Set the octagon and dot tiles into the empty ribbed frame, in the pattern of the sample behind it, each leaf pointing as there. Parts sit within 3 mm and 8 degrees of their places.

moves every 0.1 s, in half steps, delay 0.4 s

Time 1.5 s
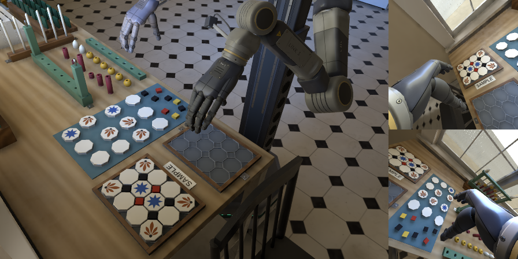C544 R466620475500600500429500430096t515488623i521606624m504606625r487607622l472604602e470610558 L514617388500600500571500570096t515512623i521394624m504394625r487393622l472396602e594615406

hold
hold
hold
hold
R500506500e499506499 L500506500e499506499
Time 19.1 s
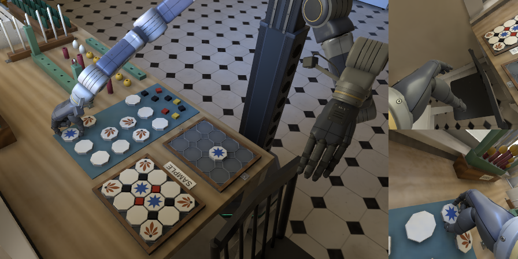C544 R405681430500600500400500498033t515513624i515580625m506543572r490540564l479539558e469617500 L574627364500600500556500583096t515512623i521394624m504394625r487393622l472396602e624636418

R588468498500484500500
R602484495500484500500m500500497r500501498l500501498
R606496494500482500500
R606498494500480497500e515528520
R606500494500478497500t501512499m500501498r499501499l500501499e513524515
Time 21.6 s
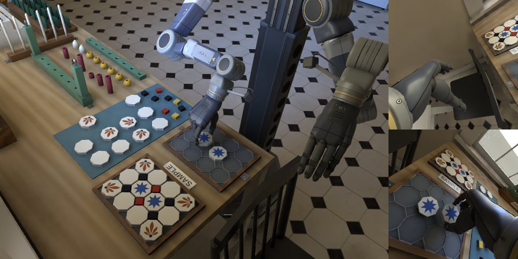C544 R516674422500600500428500430033t516514625i515580625m506544563r490542556l478542551e488637502 L574627364500600500556500583096t515512623i521394624m504394625r487393622l472396602e624636418

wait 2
R502506504e496498502
R503514506499502499500e499502504
R500518506e502504504
R499520504
R500516503
R503510503t500509499i500491499r500501500
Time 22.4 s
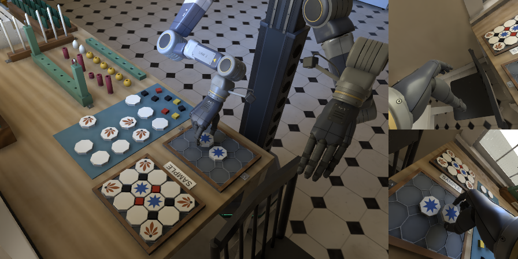C544 R517675422500600500428500430033t516514625i515580625m506544563r490542556l478542551e488637502 L574627364500600500556500583096t515512623i521394624m504394625r487393622l472396602e624636418

Rt500503500i500497500
R500500503t500499500i500501500r500499500
Rt500498500i500502500r500499500
Rt500497500i500503500
Rt500496500i500504500
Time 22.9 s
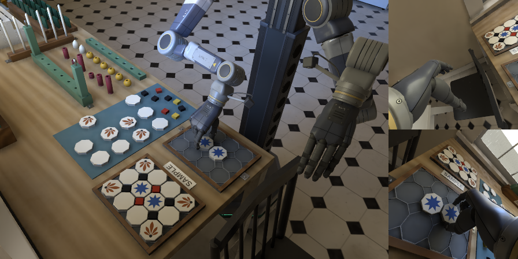C544 R517680422501600500428500431033t516514625i515580625m506544563r490542556l478542551e488638504 L574627364500600500556500583096t515512623i521394624m504394625r487393622l472396602e624636418

Rt500494500i500505500m500499505r500499502l500498504
Rm500498507r500499506l500499503
Rm500498507r500499505l501498506
Rm500500506l500500503
R500496503t499500500m500501504r500500502l500500503
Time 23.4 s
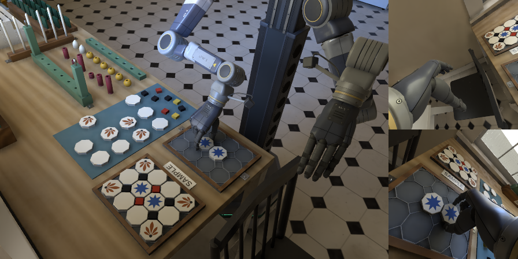C544 R517680423501600500428500431039t516511625i515584625m506544563r490542556l478542551e489638504 L574627364500600500556500583096t515512623i521394624m504394625r487393622l472396602e624636418

R497480503m500501503r500500502l500500502
R490464504500502500500r500500502
R462460511500508500500r500500502
R428464520500516500500r500500502l500500501
R406476526500520500500r500500502e468496536
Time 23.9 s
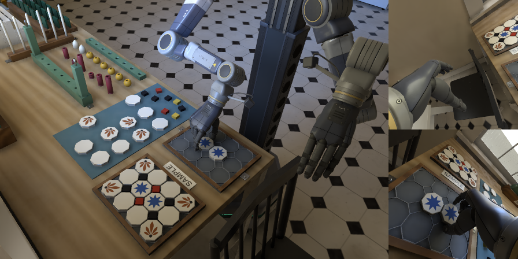C544 R517680423501600500428500431044t516506625i515588625m506543572r490540562l478540557e488638504 L574627364500600500556500583096t515512623i521394624m504394625r487393622l472396602e624636418

R397490526500522500500l501499501e470498540
R394496526499524501500e475500540
R396498528499524501500e480500539
R396498528501526501500
R396500528501528501500
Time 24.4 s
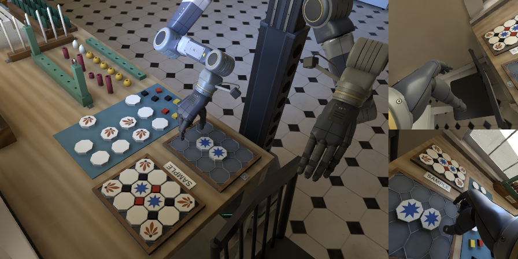C544 R503671426501600500421500439044t515506625i515588625m506543574r490540565l478540559e483637508 L574627364500600500556500583096t515512623i521394624m504394625r487393622l472396602e624636418

R393500528500528500500
R393498528500528500500e482490519
R394498526499528501500e479484513
R396498528499528501500e480484509
R396500528500528500500e480484503
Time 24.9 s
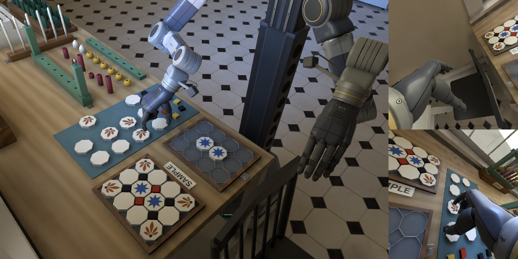C544 R474671433500600500409500459044t515506625i515588625m506543574r490540566l479539559e478637518 L574627364500600500556500583096t515512623i521394624m504394625r487393622l472396602e624636418

R396500528500526500500e480482500
R396498528499524501500e480480498
R397500526499522501500e480476495
R407504525501520501500
R421506521501516501500
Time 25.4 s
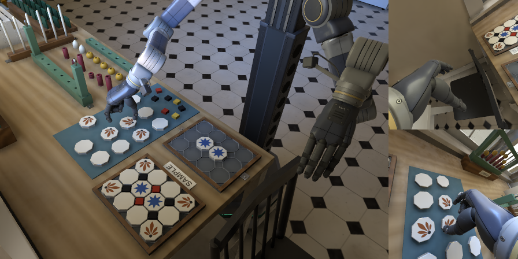C544 R445671440500600500401500485044t515506625i515588625m506543574r490540566l479539559e473633522 L574627364500600500556500583096t515512623i521394624m504394625r487393622l472396602e624636418

R445508514499510501500
R466508509
R486504506
R496500504
hold
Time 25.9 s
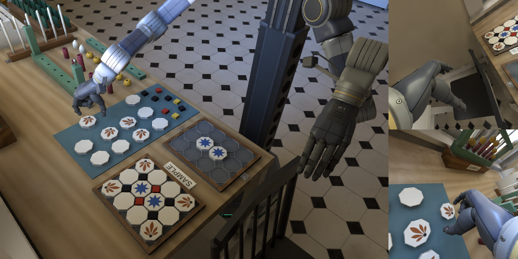C544 R418672446500600500400500505044t515506625i515588625m506543574r490540566l479539559e468628520 L574627364500600500556500583096t515512623i521394624m504394625r487393622l472396602e624636418

hold
hold
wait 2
R503500500
hold
hold
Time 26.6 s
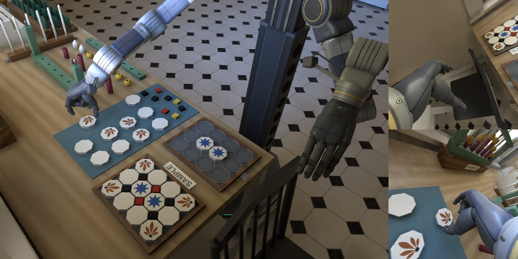C544 R413673447500600500400500507044t515506625i515588625m506543574r490540566l479539559e468627520 L574627364500600500556500583096t515512623i521394624m504394625r487393622l472396602e624636418

R500498503500502500500
hold
R501500501
R507510501
R510522501
R508528500
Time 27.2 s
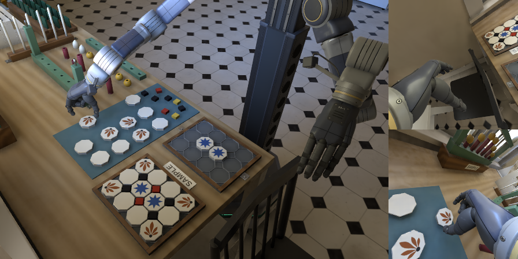C544 R414673447500600500400500508044t515506625i515588625m506543574r490540566l479539559e468627520 L574627364500600500556500583096t515512623i521394624m504394625r487393622l472396602e624636418

R503528500
R501522501
R501512501t500502500i500496500
R501504501t500510500i500489500
hold
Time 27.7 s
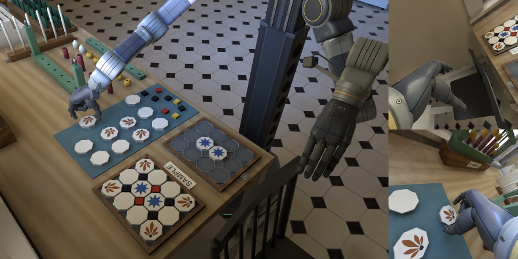C544 R415678447500600500400500508044t515506625i515588625m506543574r490540566l479539559e469628520 L574627364500600500556500583096t515512623i521394624m504394625r487393622l472396602e624636418

Rt500508500i500495500
Rt500499500
Rt501503499i501493499m500500498r500500498l500500498
Rt501508499i501488499m500500497r500500497
Ri501490499m500500497l501500497
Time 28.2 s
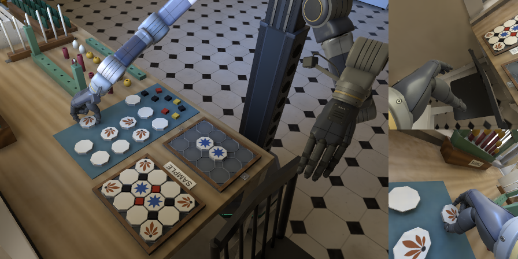C544 R415681446500600500400500508034t515512625i515580626m506543574r490540566l479539559e470629519 L574627364500600500556500583096t515512623i521394624m504394625r487393622l472396602e624636418

R500496503t500513499i500488499m500500497r500500497
R500482503500498500500t500514499i501488499m500500497r500500497l501501497
R507466501500494500500m500500497r500500497
R532456492500482500500m500500497r500500497l500500498e490496516
R559454485500468500500m500500497r500500497l500500498
R579466479500456500500
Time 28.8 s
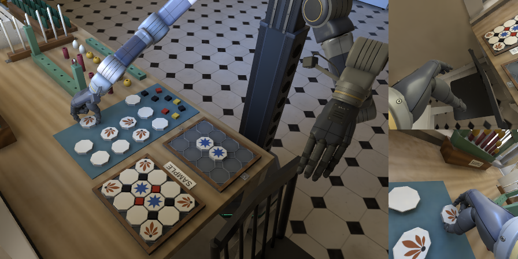C544 R415681447500600500400500507034t515512624i515578625m506543570r490540562l479539556e470629519 L574627364500600500556500583096t515512623i521394624m504394625r487393622l472396602e624636418

R593484475500450500500t501512499m500500497r499501498l500501498
R598494473500446500500e513518524
R598498473501442499500e509512522
R594500474500440497500i501488498m500501499r500501499l500501499e506510520
R593500475499440499500e505508515
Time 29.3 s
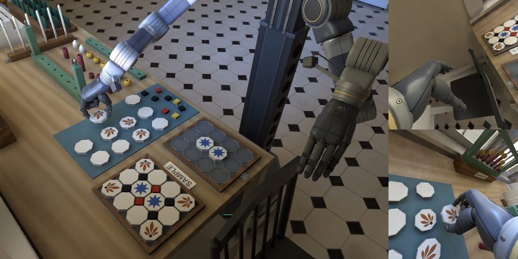C544 R426671443500600500401500485034t515512625i515578626m506543566r491540558l479540553e469630525 L574627364500600500556500583096t515512623i521394624m504394625r487393622l472396602e624636418

R591498474500440500500e502502510
R594498474500440500500r500502499e500498503
R594498474499440499500e496494499
R594498474499440499500e493492490
R597500474499444499500e491490480
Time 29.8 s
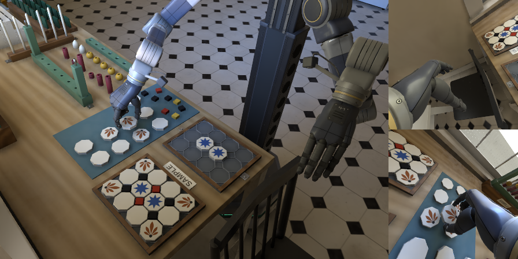C544 R455671435500600500428500431034t515512625i515578626m506544563r490541556l478541551e472634531 L574627364500600500556500583096t515512623i521394624m504394625r487393622l472396602e624636418

R597502474500448500500
R584506476500458500500
R570514482499468499500
R549516489499478499500
R530512495499488499500
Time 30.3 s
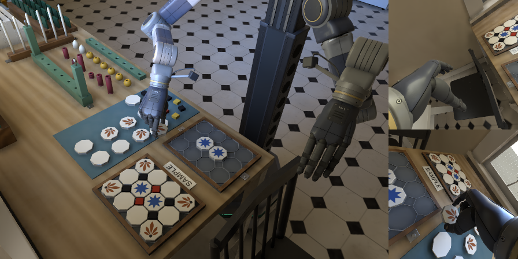C544 R482671427500600500476500403034t515512625i515578625m506544563r490543556l478542551e471633529 L574627364500600500556500583096t515512623i521394624m504394625r487393622l472396602e624636418

R513506498
hold
R499500501500500500500
hold
hold
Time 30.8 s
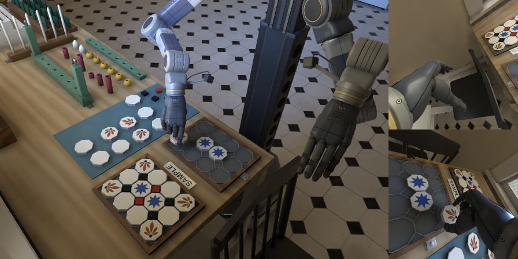C544 R496674422500600500498500400034t515512625i515578625m506544563r490543556l478542551e472632523 L574627364500600500556500583096t515512623i521394624m504394625r487393622l472396602e624636418

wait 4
R499498504
hold
hold
hold
R503504500
R504512498501502499500
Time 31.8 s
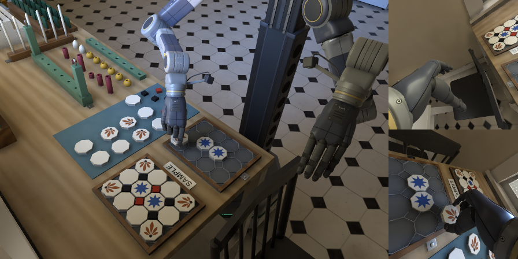C544 R496675422500600500499500400034t515512625i515578625m506544563r490543556l478542551e472633523 L574627364500600500556500583096t515512623i521394624m504394625r487393622l472396602e624636418

R503516500
R500516503
R500512503
R500508503t501509499i501491499
R500504503t500503500i500497500
Rt500499500i500501500
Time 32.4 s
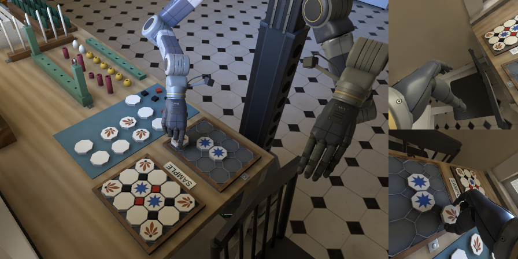C544 R497677422501600501498501400034t515512625i515578625m506544563r490543556l478542551e473633522 L574627364500600500556500583096t515512623i521394624m504394625r487393622l472396602e624636418

Rt500498500i500502500
Rt500497500i500503500
Rt500496500i500504500
Rt500495500i500508500m500499505r500498504l500500503
Rt500497500i500506500m500500506r500499504l500499503
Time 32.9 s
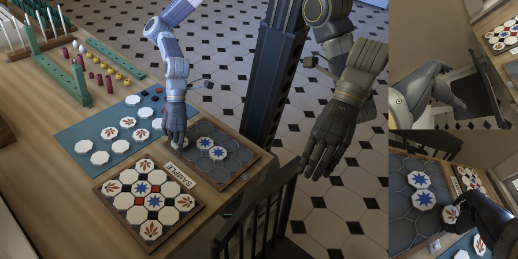C544 R497679422501600501498501400036t515511625i515579626m506544563r490543556l478542551e473634523 L574627364500600500556500583096t515512623i521394624m504394625r487393622l472396602e624636418

Rt500499500m500501507r500498507l501498506
Rm500500506l500499503
R500496503m500499505r500500504l500500503
R499480504r500500502l500500502e490490496
R492464506r500500502e484484499
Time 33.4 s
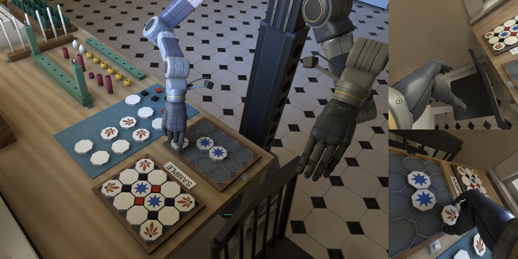C544 R497679422501600501498501400045t515506625i515587626m506544567r490541559l478541553e473634523 L574627364500600500556500583096t515512623i521394624m504394625r487393622l472396602e624636418

R459462514e479480513
R426466523r500500501l500500501e474478530
R403478529r500500501e473478540
R396492530e478482540
R403502529500498500500l501499501e485486536
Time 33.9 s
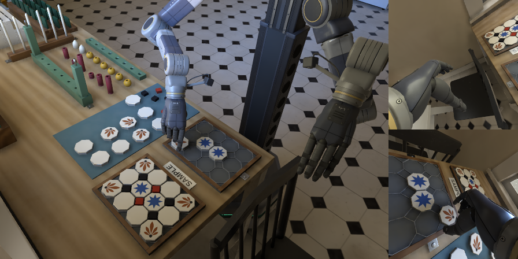C544 R496675422500600500498500400045t515506625i515588626m506543574r490541565l478540558e472632523 L574627364500600500556500583096t515512623i521394624m504394625r487393622l472396602e624636418

R417508526e491490527
R441510518e495494517
R466508512e497496509
R486504506
hold
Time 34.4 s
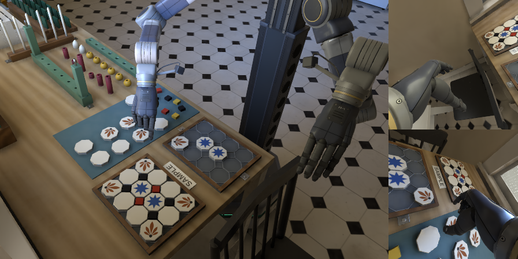C544 R474671428501600500498500400045t515506625i515588626m506543574r490541566l478540559e466627532 L574627364500600500556500583096t515512623i521394624m504394625r487393622l472396602e624636418

R500500503
hold
hold
hold
R504512501499498501500
R508524500
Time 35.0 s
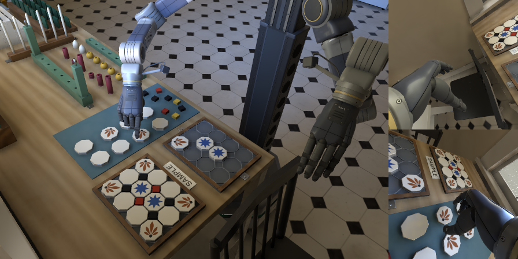C544 R462673432501600501499501400045t515506625i515588626m506543574r490540566l479539560e465626535 L574627364500600500556500583096t515512623i521394624m504394625r487393622l472396602e624636418

R506530500
R503528500500498500500
R503522503
R503514503t500503500i500497500
Rt500511500i500489500
hold
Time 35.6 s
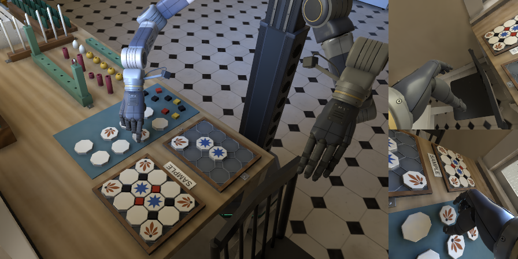C544 R463678431500600500500500400045t515506625i515588626m506543574r490540566l479539560e467628535 L574627364500600500556500583096t515512623i521394624m504394625r487393622l472396602e624636418

Rt500500499i500499500
Rt500502500i500497500m500500499r500500499l500500499
Rt501508499i501492499m500500497r500500497l500500497
R500496503t501512499i501488498l501500497
R500482503500502500500t501513499i501488499m500500497r500500497
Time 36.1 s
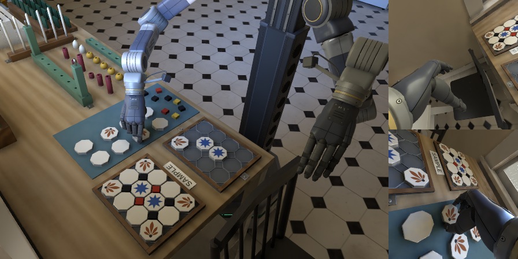C544 R463681431500600500501500400034t515512625i515580626m506543574r490540566l479539560e468630535 L574627364500600500556500583096t515512623i521394624m504394625r487393622l472396602e624636418

R506466500500506500500i501488499m500500497r500500497l501501497
R531456494499518501500m500500497
R562454487500530500500m500500497r500500497l500500498
R586468483500540500500m500500497r500500497l500500498e516518466
R597484480500546500500e529526450
R601494478500552500500m500500497r499501497l500501498e541530434
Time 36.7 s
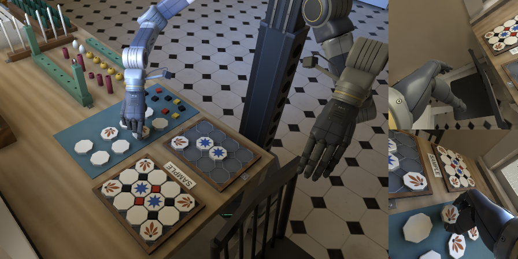C544 R464676431500600500497500400033t515513624i515579626m506543569r491540562l480539555e467629535 L574627364500600500556500583096t515512623i521394624m504394625r487393622l472396602e624636418

R600498477500558500500e546524420
R599498478500560500500e552514408
R600498480500562500500m500501499r500501499l500501499e559504398
R600500480500562500500e566494391
R601500478500560500500e576486392
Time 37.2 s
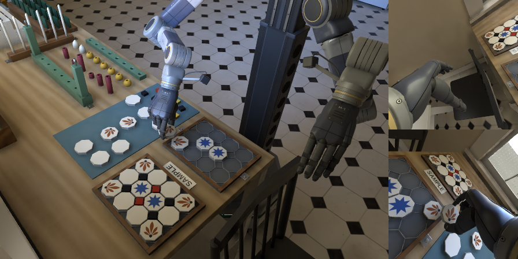C544 R489671425500600500456500410033t515513625i515579626m506543565r490541558l479540552e474635525 L574627364500600500556500583096t515512623i521394624m504394625r487393622l472396602e624636418

R601498478500560500500m500501499r500502499e588478396
R601498478500558500500e598472406
R603500479500552500500e606466419
R603502479499548501500e610460431
R592506483497540500500
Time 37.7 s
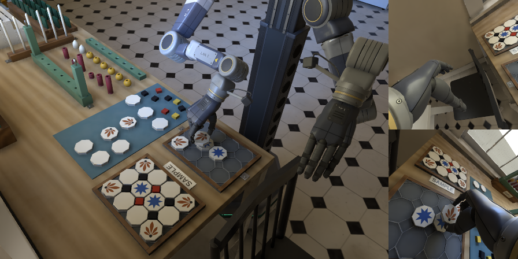C544 R516671419500600501414500449034t515513625i515579626m506544563r490542556l478541551e491635497 L574627364500600500556500583096t515512623i521394624m504394625r487393622l472396602e624636418

R575512486499530499500
R549516492500520500500
R530514498500512500500
R513506501
hold
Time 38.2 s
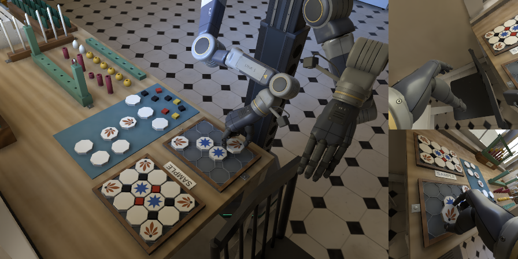C544 R542672413499600500400499493034t515513625i515579626m506545562r490543556l478541551e519626477 L574627364500600500556500583096t515512623i521394624m504394625r487393622l472396602e624636418

R499498501499500499500
hold
hold
hold
hold
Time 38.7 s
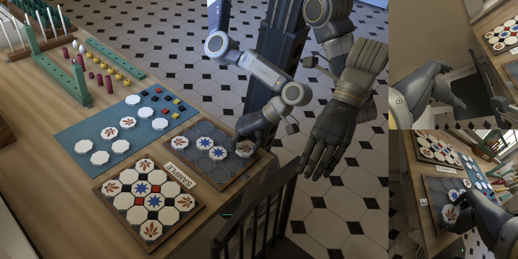C544 R548675412499600500400499501034t515513625i515579626m506545562r490543556l478541551e529622474 L574627364500600500556500583096t515512623i521394624m504394625r487393622l472396602e624636418

R501506501
R503512503
R503514503
R500516503
R500514503
R500508503t500509499i500491499
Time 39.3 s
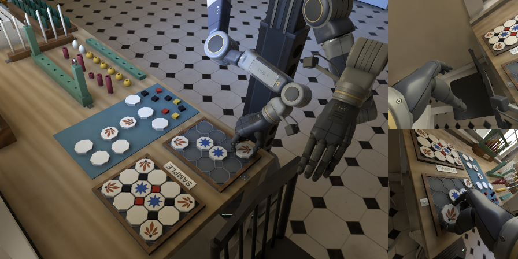C544 R548676411500600500400500501034t515513625i515579626m506545562r490543556l478541551e529622474 L574627364500600500556500583096t515512623i521394624m504394625r487393622l472396602e624636418

Rt500503500i500497500
Rt500499500i500501500
R500500503t500498500i500502500
Rt500496500i500503500
Rt500495500i501504500
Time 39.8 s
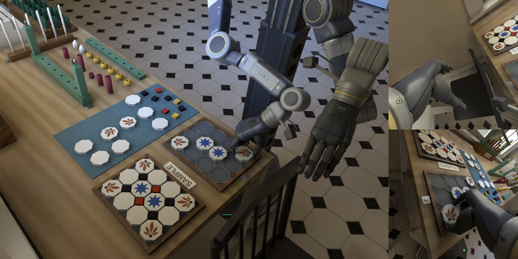C544 R549679411500600500400500501034t515513624i515579626m506545562r490543556l478541551e531623474 L574627364500600500556500583096t515512623i521394624m504394625r487393622l472396602e624636418

Rt500491500i500506500m500499505r500498504l500500503
Rt500490500m500498507r500499503l500499503
Rt500490500m500499508r500498507l501498506
Rt500489499m500500506r500499504
R503496503t500489499m500500505r500500504l500500503
R503482503t500488499r500500502l500500502
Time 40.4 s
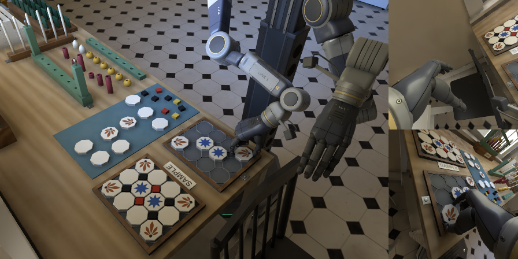C544 R548679411500600500400500501038t515512625i516585626m506545563r490543557l478541552e531623474 L574627364500600500556500583096t515512623i521394624m504394625r487393622l472396602e624636418

R496468504500494500500r500500502l500500502
R465462513500480500500t500502500
R434464525500466500500t500506501r500499501
R412476534500456500500r500499501e385542548
R405490539500448500500e382540565
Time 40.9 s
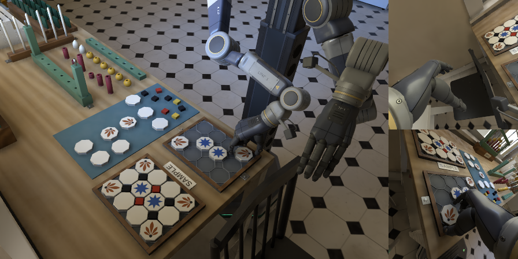C544 R549678411500600500400500501049t515502624i515588626m506543574r490541564l478540558e530623474 L574627364500600500556500583096t515512623i521394624m504394625r487393622l472396602e624636418

R406498537500442500500e390538583
R410498536500440500500e402532594
R412498534500440500500e413526602
R413498533500440500500e426520606
R414498534500440500500e436512607
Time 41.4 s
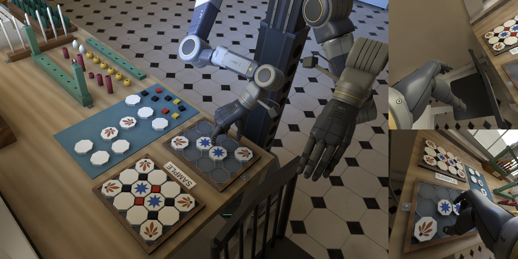C544 R533671416500600500404500473046t515505625i515588626m506543574r490540565l479539559e505632485 L574627364500600500556500583096t515512623i521394624m504394625r487393622l472396602e624636418

R416498533500440500500e444500607
R416498533499438501500e448488600
R414498531499438501500
R413498533500440500500
R412500534501440501500
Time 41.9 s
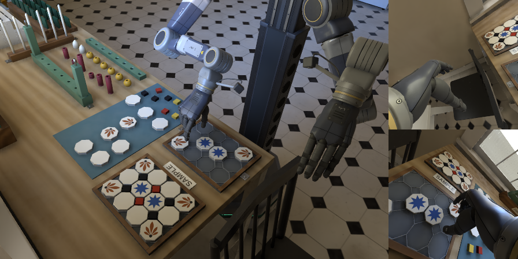C544 R507671426500600500439500421045t515505625i515588626m506543574r490540566l479539559e483639513 L574627364500600500556500583096t515512623i521394624m504394625r487393622l472396602e624636418

R409500534500438500500
R407500536500438500500
R405498536500442500500
R406498534500446500500
R417502531499454499500
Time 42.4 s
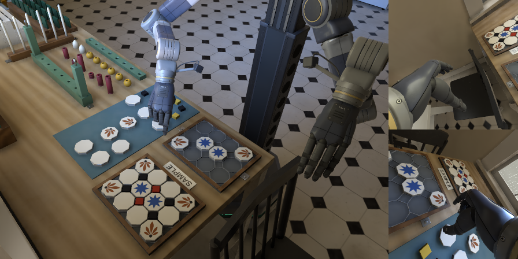C544 R486671434500600500487500401045t515505625i515588626m506543574r490540566l479539559e469631537 L574627364500600500556500583096t515512623i521394624m504394625r487393622l472396602e624636418

R434506525499462499500
R454508519500474500500
R472508512500486500500
R489506506500494500500
hold
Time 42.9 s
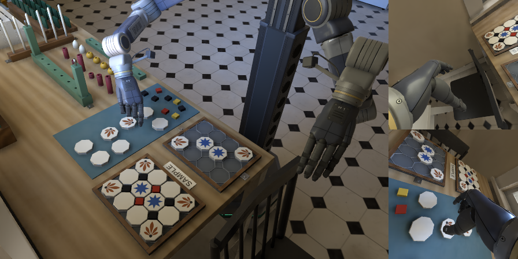C544 R457671444500600500543500410045t515505625i515588626m506543574r490540566l479539559e461621541 L574627364500600500556500583096t515512623i521394624m504394625r487393622l472396602e624636418

hold
hold
hold
hold
R501512501
R501524501499502501500e504504498
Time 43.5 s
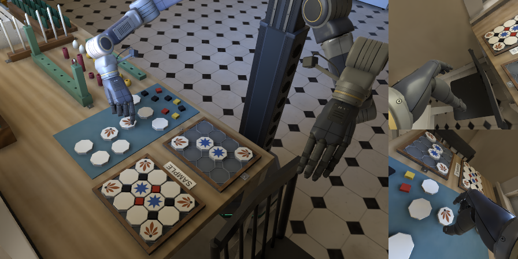C544 R450673447500600500554500416045t515505625i515588626m506543574r490540566l479539559e460619538 L574627364500600500556500583096t515512623i521394624m504394625r487393622l472396602e624636418

R501530501
R500528503
R500522503
R501514501t500502500i500497500
Rt500509500i500489500
R501500501t500509500
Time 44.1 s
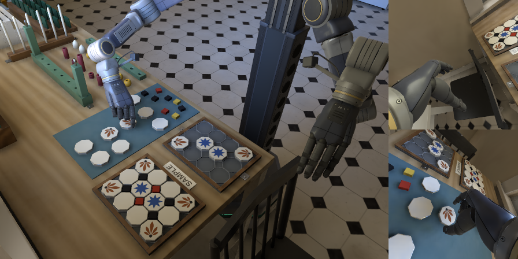C544 R450678446500600500553500415045t515505625i515588626m506543574r490540566l479539559e461620538 L574627364500600500556500583096t515512623i521394624m504394625r487393622l472396602e624635418

Rt500509500i500496500
Rt500498500i500498500
Rt500502499i500494499m500500499r500500499l500500499
Rt501506499i501488498m500500497r500500497l500500497
Rt501510499l501500497
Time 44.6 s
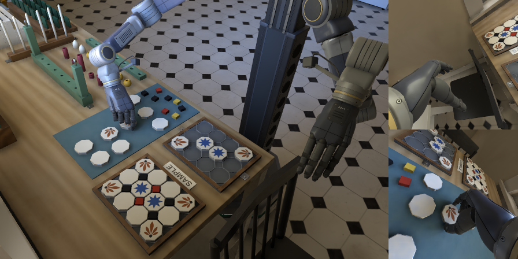C544 R450681446500600500553500416035t515511625i515580626m506543574r490540566l479539559e462622538 L574627364500600500556500583096t515512623i521394624m504394625r487393622l472396602e624636418

R501494501t501514499i501489499m500500497r500500497
R501480501500502500500m500500497r500500497l501501498
R506462497500506500500i501489499m500500497l500500498
R531454480500516500500t500512499m500500497r500500497l500500498
R560454461500526500500i501487498m500500497r500500497l500500498e493490499
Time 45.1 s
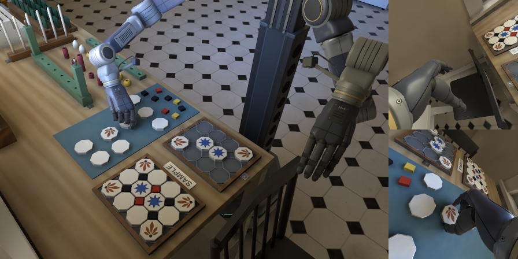C544 R450681446500600500553500415034t515511624i515577625m506543571r490540563l479539557e462622538 L574627364500600500556500583096t515512623i521394624m504394625r487393622l472396602e624636418

R580470446500534500500e494494489
R588486440500540500500m500500497r499501498l500501498e499502475
R591496437500546500500
R591498437499548499500
R591498437499550499500m500501498r500501499l500501499
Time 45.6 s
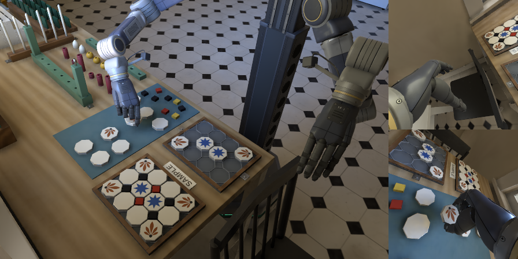C544 R459671440499600500540500408034t515512624i515578625m506543567r491540559l479540553e461620539 L574627364500600500556500583096t515512623i521394624m504394625r487393622l472396602e624636418

R591498437500552500500
R591498437500554500500
R589498439497554500500i502488499m500501500r500502499e550514399
R588498437497552500500e556502393
R588498437500550500500e568494388
